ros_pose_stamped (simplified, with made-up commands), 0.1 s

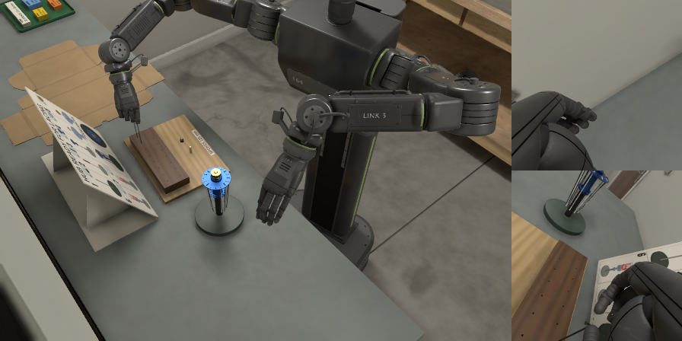R 421 -427 143, 0 1 -100, 55 83 0, 6, tips 14 26 91, 15 53 92, 5 37 62, -9 34 55, -18 33 50. L 546 158 347, 0 0 -100, -100 0 0, 81, tips 13 10 103, 18 -89 104, 3 -90 105, -11 -90 102, -24 -88 86. Base. Camera 1061 493 1155, -52 -39 -76, -60 80 0
right_pose: {position: {x: 0.4215, y: -0.4270, z: 0.1429}, orientation: {x: -0.290, y: -0.957, z: -0.002, w: 0.002}}
right_gripper: {position: 0.0061}
right_thumb: {thumb_x: 0.0142, thumb_y: 0.0260, thumb_z: 0.0910}
right_index: {index_x: 0.0150, index_y: 0.0526, index_z: 0.0921}
right_middle: {middle_x: 0.0052, middle_y: 0.0367, middle_z: 0.0619}
right_ring: {ring_x: -0.0087, ring_y: 0.0341, ring_z: 0.0552}
right_little: {little_x: -0.0183, little_y: 0.0328, little_z: 0.0500}
left_pose: {position: {x: 0.5461, y: 0.1582, z: 0.3466}, orientation: {x: 0.708, y: -0.707, z: -0.002, w: 0.000}}
left_gripper: {position: 0.0806}
left_thumb: {thumb_x: 0.0126, thumb_y: 0.0103, thumb_z: 0.1033}
left_index: {index_x: 0.0177, index_y: -0.0890, index_z: 0.1043}
left_middle: {middle_x: 0.0033, middle_y: -0.0895, middle_z: 0.1052}
left_ring: {ring_x: -0.0105, ring_y: -0.0901, ring_z: 0.1021}
left_little: {little_x: -0.0237, little_y: -0.0879, little_z: 0.0857}
base: {forward: 0.0000, left: 0.0000, turn_left: 0.000}

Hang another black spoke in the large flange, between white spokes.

right_pose: {position: {x: 0.4220, y: -0.4273, z: 0.1356}, orientation: {x: -0.290, y: -0.957, z: -0.002, w: 0.002}}
right_gripper: {position: 0.0064}
right_thumb: {thumb_x: 0.0143, thumb_y: 0.0263, thumb_z: 0.0910}
right_index: {index_x: 0.0150, index_y: 0.0525, index_z: 0.0922}
right_middle: {middle_x: 0.0052, middle_y: 0.0369, middle_z: 0.0618}
right_ring: {ring_x: -0.0088, ring_y: 0.0343, ring_z: 0.0546}
right_little: {little_x: -0.0181, little_y: 0.0327, little_z: 0.0499}
left_pose: {position: {x: 0.5461, y: 0.1582, z: 0.3466}, orientation: {x: 0.708, y: -0.707, z: -0.001, w: 0.001}}
